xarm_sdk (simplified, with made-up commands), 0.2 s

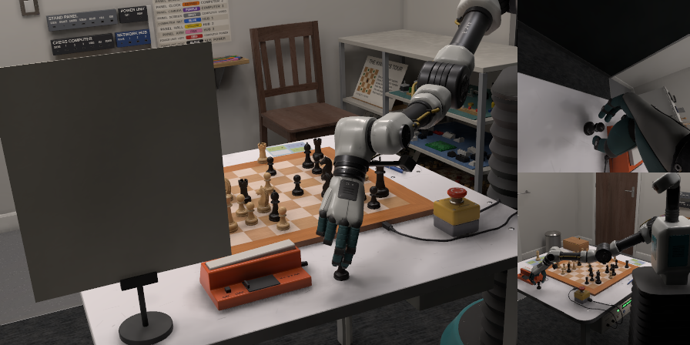R 714 -328 48, 7 -22 -97, 95 31 0, 34, tips 15 22 124, 24 71 125, 6 72 125, -10 40 66, -22 39 60. Base. Camera 1717 44 591, -83 -44 -33, -44 89 -7
arm.set_servo_cartesian([714.2, -328.3, 47.7, -179.9, 13.6, 108.0])
arm.set_gripper_position(304)
arm.move_thumb(15.2, 22.4, 124.3)
arm.move_index(23.5, 71.5, 124.9)
arm.move_middle(6.1, 72.1, 124.6)
arm.move_ring(-10.1, 40.3, 66.1)
arm.move_little(-21.5, 38.7, 59.9)
base.move(0.0, 0.0, 0.0)

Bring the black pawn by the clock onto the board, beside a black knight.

arm.set_servo_cartesian([714.0, -328.1, 42.7, -180.0, 13.7, 108.0])
arm.set_gripper_position(246)
arm.move_thumb(15.2, 25.8, 124.3)
arm.move_index(23.5, 67.5, 124.9)
arm.move_middle(6.0, 68.1, 124.6)
arm.move_little(-21.3, 38.6, 59.9)
base.move(0.0, 0.1, 0.0)
